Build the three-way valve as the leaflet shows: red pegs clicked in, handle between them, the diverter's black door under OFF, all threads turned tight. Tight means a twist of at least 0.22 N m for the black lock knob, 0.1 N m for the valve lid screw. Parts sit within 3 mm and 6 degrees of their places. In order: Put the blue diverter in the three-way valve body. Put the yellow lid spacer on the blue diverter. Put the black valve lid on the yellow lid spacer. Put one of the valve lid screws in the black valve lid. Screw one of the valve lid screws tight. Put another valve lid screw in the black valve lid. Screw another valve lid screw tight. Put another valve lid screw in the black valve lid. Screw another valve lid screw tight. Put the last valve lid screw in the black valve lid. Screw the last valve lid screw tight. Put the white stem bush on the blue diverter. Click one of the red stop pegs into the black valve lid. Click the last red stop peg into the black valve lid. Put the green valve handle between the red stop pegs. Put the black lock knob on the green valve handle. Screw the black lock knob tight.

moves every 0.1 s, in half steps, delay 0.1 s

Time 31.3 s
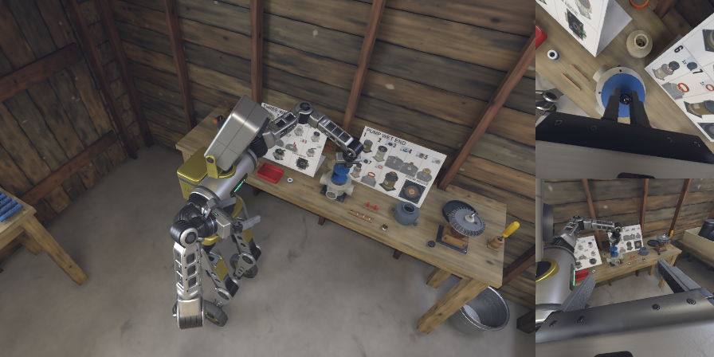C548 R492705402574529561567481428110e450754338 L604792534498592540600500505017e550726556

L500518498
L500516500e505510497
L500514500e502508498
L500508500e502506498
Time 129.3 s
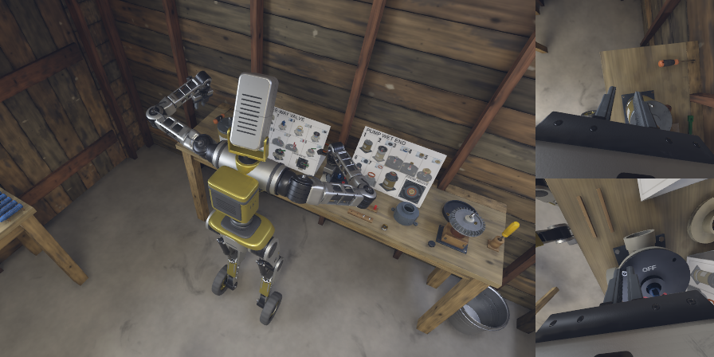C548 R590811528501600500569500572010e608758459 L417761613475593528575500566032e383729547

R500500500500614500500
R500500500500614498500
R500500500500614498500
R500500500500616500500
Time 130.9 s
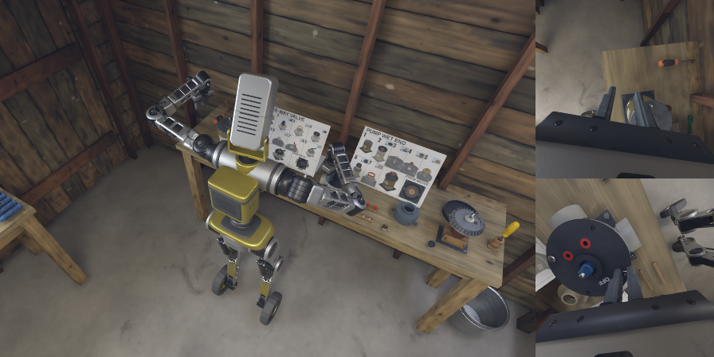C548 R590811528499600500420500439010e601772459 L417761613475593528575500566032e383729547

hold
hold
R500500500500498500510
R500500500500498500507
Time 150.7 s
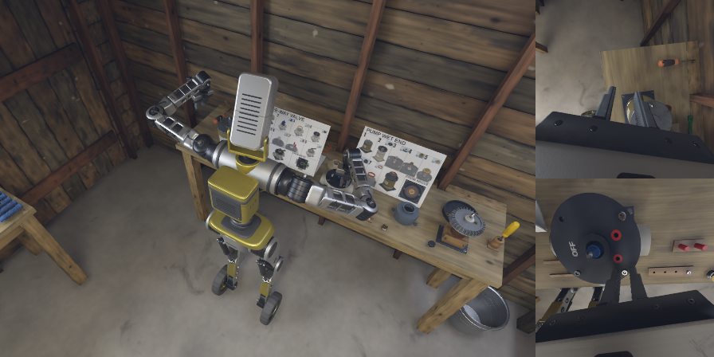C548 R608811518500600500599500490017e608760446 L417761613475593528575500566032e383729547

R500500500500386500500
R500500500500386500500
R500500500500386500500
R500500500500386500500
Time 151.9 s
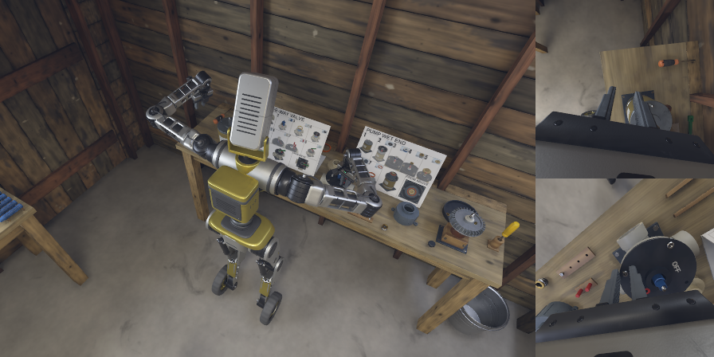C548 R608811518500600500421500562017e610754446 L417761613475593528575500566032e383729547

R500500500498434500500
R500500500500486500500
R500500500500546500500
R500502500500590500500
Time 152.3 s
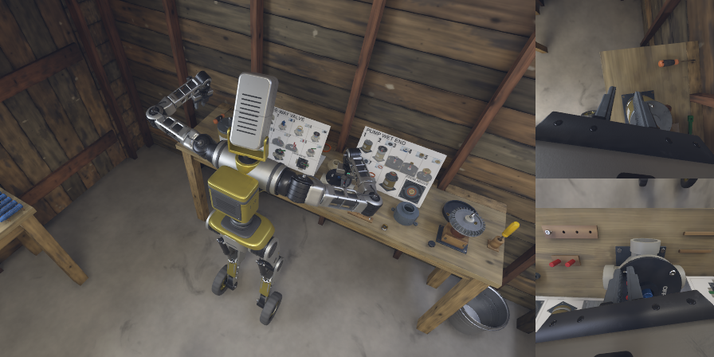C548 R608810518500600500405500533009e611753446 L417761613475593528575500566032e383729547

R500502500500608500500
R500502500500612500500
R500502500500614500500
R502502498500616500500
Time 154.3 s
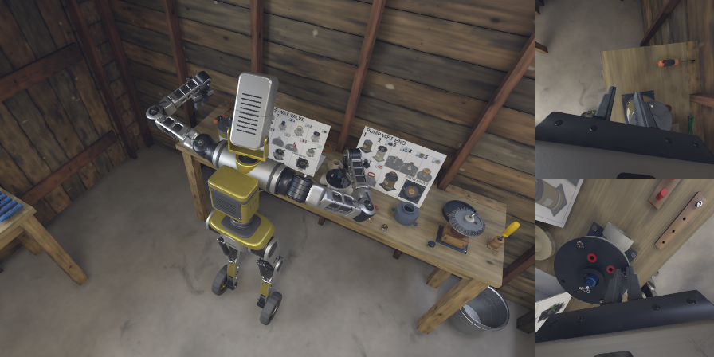C548 R608811519501600501512501401009e606766446 L417761613475593528575500566032e383728546

R496502497498614502500
R496502497498614502500
R496502497500614502500
R496502497500606502500
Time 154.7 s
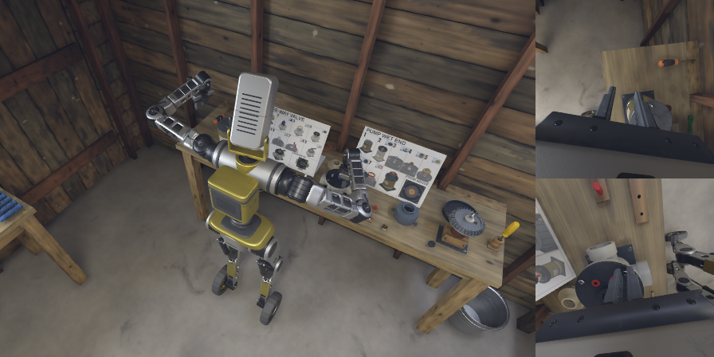C548 R608811518501600500433501426009e603770447 L417761613475593528575500566032e383728546

R498502498500566502500e489520506
R498502498500524502500
hold
hold
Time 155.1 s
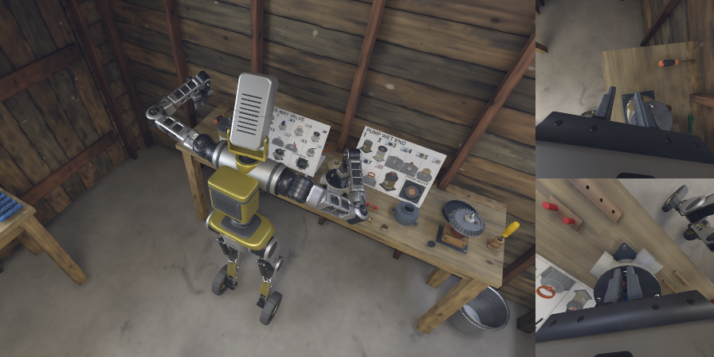C548 R608811518500600501409501459009e602772448 L417761613475593528575500566032e383729547

R498502500498452500510
R498502500498404500508
R498502500500384500500
R500498500500384500500
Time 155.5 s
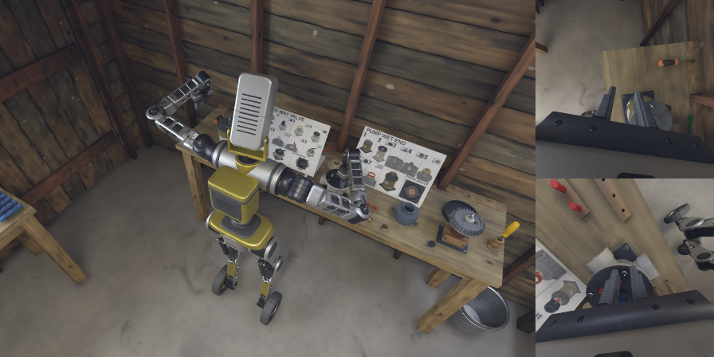C548 R608811518501600500436500423017e604769447 L417761613475593528575500566032e383729547

R500498500500384500500
R500500500500386500500
R500500500500386500500
R500498502500386500500
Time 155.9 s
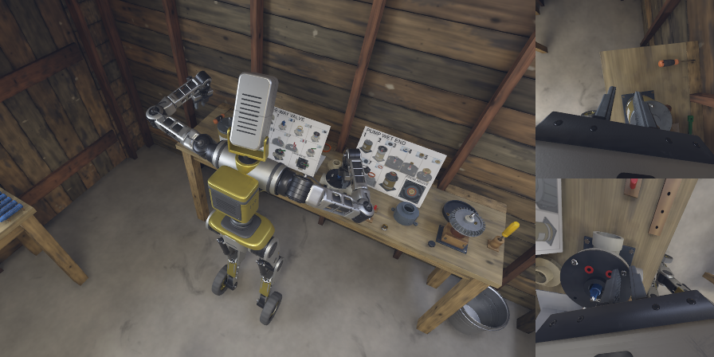C548 R608811518501600500517500401017e606765446 L417761613475593528575500566032e383729547

R500500500500386500500
R500500500502386500500
R500500500500384500500
R500500500500384500500
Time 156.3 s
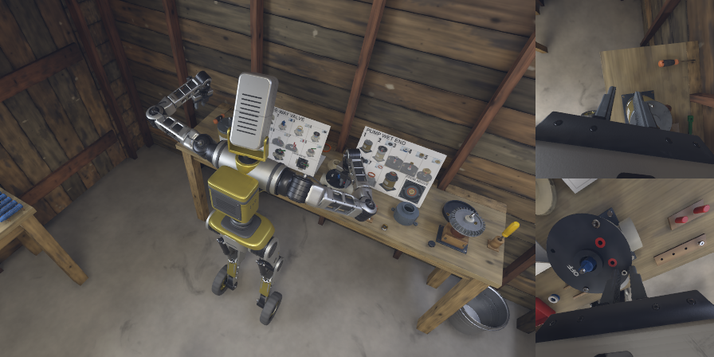C548 R608811518500600501586500449017e608761446 L417761613475593528575500566032e383729547

R500500500500386500500
R500500500500386500500
R500500500500386500500
R500500500500386500500
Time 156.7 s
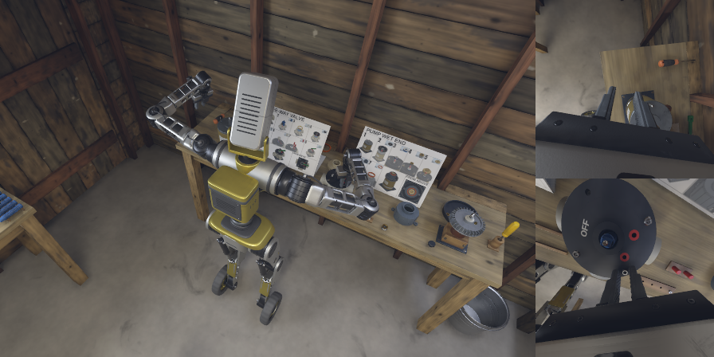C548 R608811518500600500595500532017e609759446 L417761613475593528575500566032e383729547

R500500500500386500500
R500500500500386500500
R500500500500386500500
R500500500500384500500
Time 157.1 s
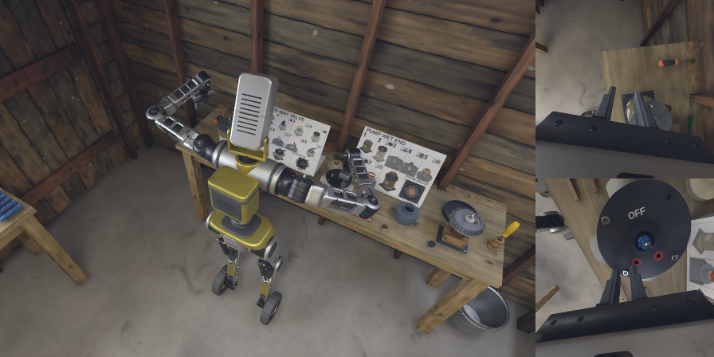C548 R608811518500600500538500593017e610757446 L417761613475593528575500566032e383729547

R500498500500384500500
R500500500500386500500
R500500500500386500500
R500500500500386500500
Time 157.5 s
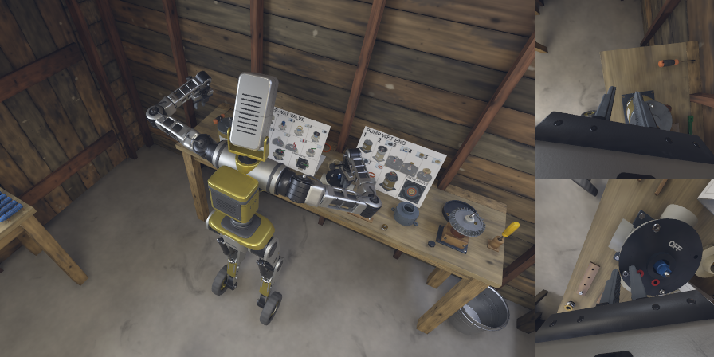C548 R608811518500600500454500589017e610755446 L417761613475593528575500566032e383729547

R500500500500386500500
R500500500500394500483
R500500500500436500500
R500500500500486500500
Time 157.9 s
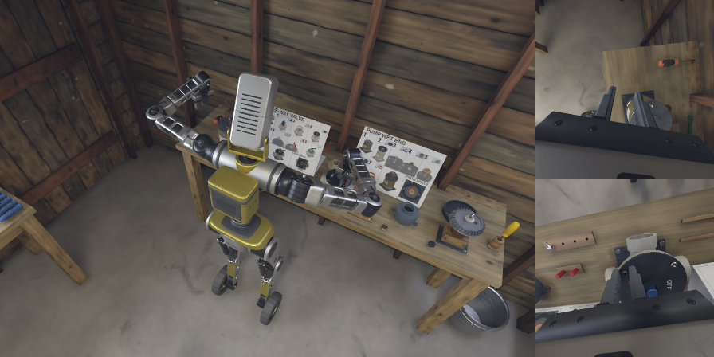C548 R608811518500600500405500530009e611753446 L417761613475593528575500566032e383729547

R500500500500544500500
R500500500500588500500
R500500500500608500500
R500502500500614500500
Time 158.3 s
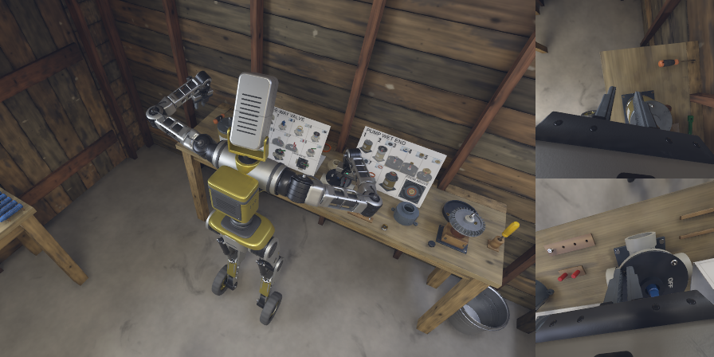C548 R608811518500600500424500565009e610754446 L417761613475593528575500566032e383729547

R500500498500614500500
R502500498500614500500
R502500498500616502500
R502502498500616502500
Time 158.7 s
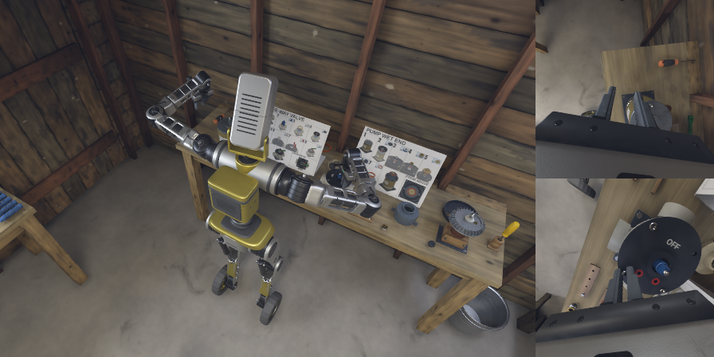C548 R608811519500600500500500600009e610756446 L417761613475593528575500566032e383729547

R503502496498614500500
R501502496498614500500
R501502496498616500500
R501502496498616500500
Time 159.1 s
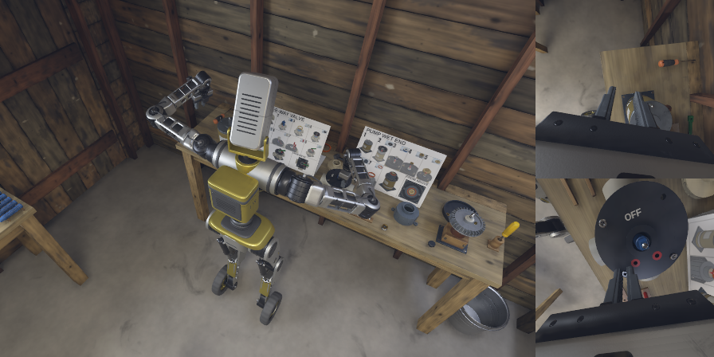C548 R608811519500600501576500565009e609758446 L417761613475593528575500566032e383729547

R501502494498614500500
R501502494500614502500
R499502494500614502500
R499502494498614502500e492520500
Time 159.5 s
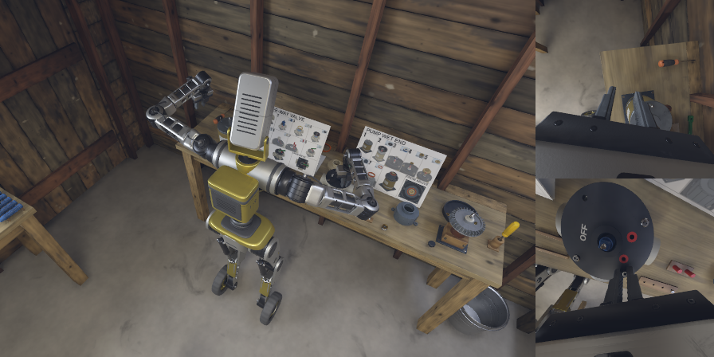C548 R608811519500600502599500485009e608760446 L417761613475593528575500566032e383729547

R499502494498614502500
R497502495498616502500
R497502495498616502500
R497502495498614502500
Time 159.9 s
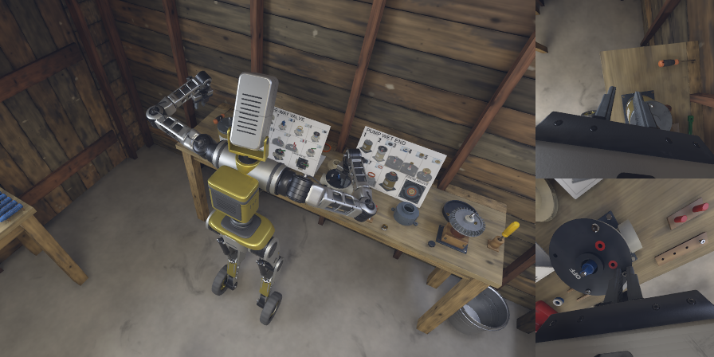C548 R608811519501600502552501415009e606764446 L417761613475593528575500566032e383729547

R497502495498614502500
R497502495500614502500
R496502497500614502500
R496502497500614502500
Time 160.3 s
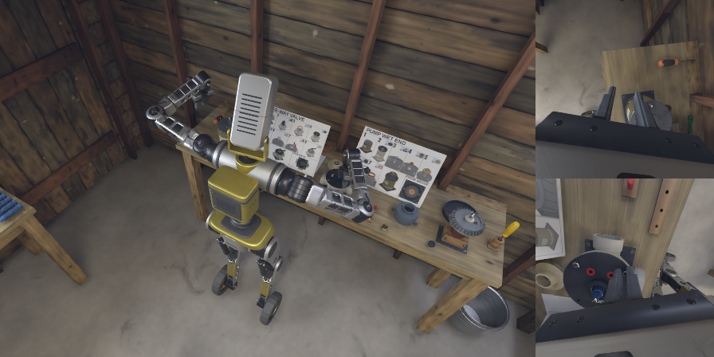C548 R608811518501600501470501405009e605768447 L417761613475593528575500566032e383729547

R496502497500614502500
R496502497500606502500
R496502499500566502500
R498502500500524502500
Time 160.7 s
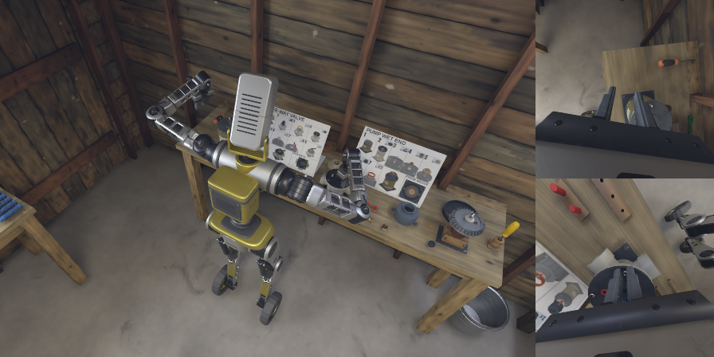C548 R608811518501600500411501455009e603771448 L417761613475593528575500566032e383729547

hold
hold
R498502500500452500510
R498502500500404500508
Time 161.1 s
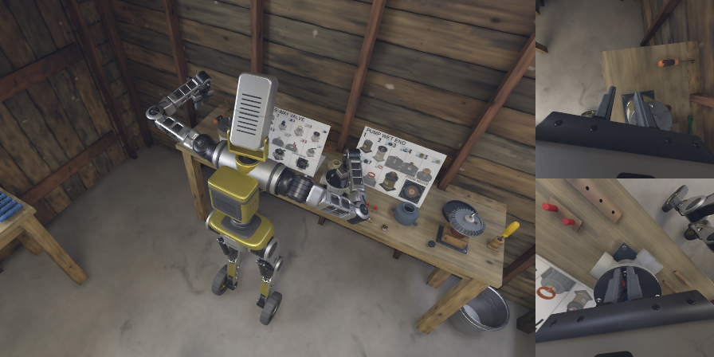C548 R608811518501600500411501455012e603771448 L417761613475593528575500566032e383729547

R500500500500386500500
R502498500500386500500
R500498500500386500500
R500498500500384500500
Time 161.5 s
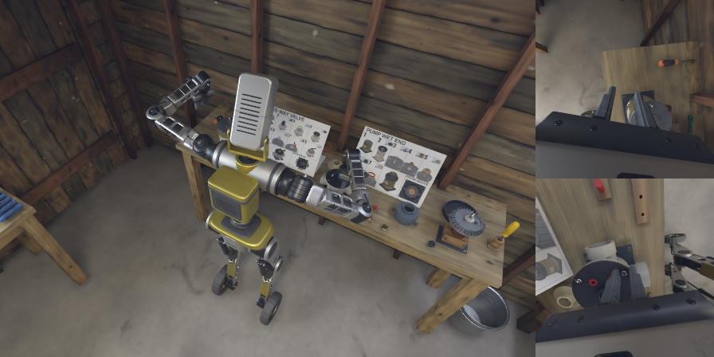C548 R608811518501600500485500401017e606766446 L417761613475593528575500566032e383729547

R500500502500384500500
R502500500500386500500
R500500500500386500500
R500500500500386500500
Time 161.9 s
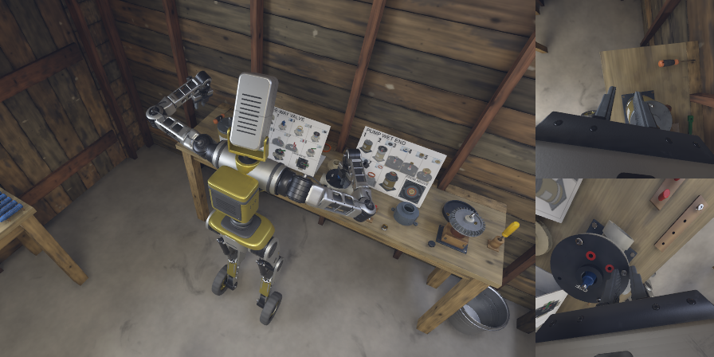C548 R608811518500600500557500418017e607762446 L417761613475593528575500566032e383729547

R500500500500386500500
R500500500502386500500
R500500500502386500500
R500500500500386500500
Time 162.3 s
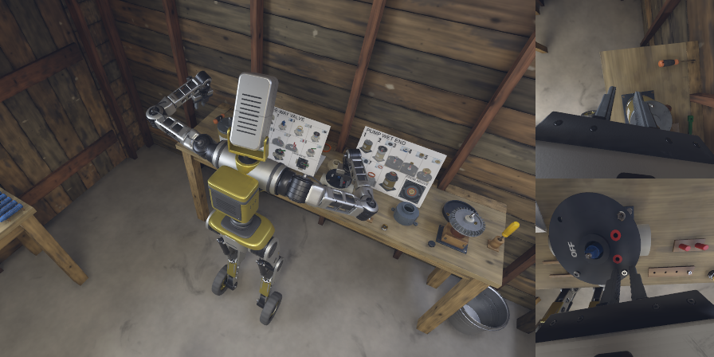C548 R608811518500600501599500489017e608760446 L417761613475593528575500566032e383729547

R500500500500384500500
R500500500500384500500
R500500500500386500500
R500500500500386500500
